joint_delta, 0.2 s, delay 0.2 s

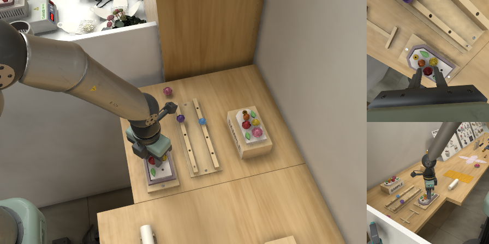R joints 78 31 8 122 -9 28 -13, 184 -404 845, 1 0 -100, -77 -64 0, 31. Torso joints 510. Camera -297 -404 1684, 56 -11 -82, -23 -97 -4

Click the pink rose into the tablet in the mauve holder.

R500488504497503516497506
